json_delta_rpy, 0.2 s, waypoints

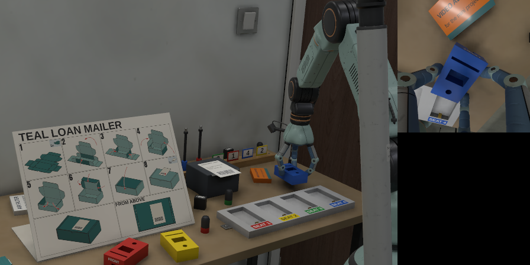R 399 -278 56, 0 0 -100, -34 -94 0, 64, tips 0 -47 147, 30 20 146, -31 20 146. Base. Camera -534 1214 702, 64 -71 -30, -73 -68 5

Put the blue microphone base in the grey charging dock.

{"arm": {"position": {"x": -6.7, "y": 2.6, "z": 13.0}, "rotation": {"roll": 0.3, "pitch": 0.4, "yaw": 13.5}, "grip": 0.34, "thumb": {"thumb_x": 0.0, "thumb_y": 14.8, "thumb_z": -2.3}, "index": {"index_x": -5.0, "index_y": -12.0, "index_z": -3.0}, "middle": {"middle_x": 4.0, "middle_y": -10.0, "middle_z": -2.0}}}
